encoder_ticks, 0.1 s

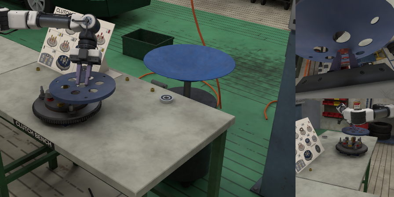R joints -59 82 92 106 -120 -88 -93, 628 -50 171, -43 -45 -79, 72 -69 0, 23. Torso joints 659. Base. Camera 63 -1258 820, 51 71 -48, 82 -57 1
1371,2981,3092,3259,684,1043,992,23,659,0,0,2048

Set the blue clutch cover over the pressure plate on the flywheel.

1289,2984,3085,3273,674,1006,1022,34,660,0,0,2048
